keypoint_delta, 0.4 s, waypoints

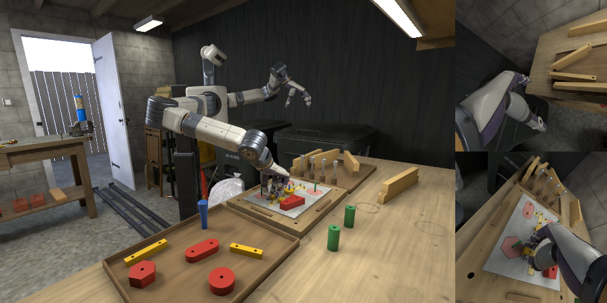R 139 337 710, -1 100 2, 79 0 62, 13, tips 15 31 124, 24 57 126, 6 59 125, -10 42 56, -22 42 51. L 385 69 1270, 0 100 0, -99 0 14, 96, tips 15 12 123, 21 -106 124, 4 -106 125, -13 -107 122, -28 -104 102. Base. Camera 384, -1 24 97, 100 4 0

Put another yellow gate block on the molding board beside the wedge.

R500499500495499496506500505t500496500i500504500m500504500r500500500l501499501 L500500500 B500500500
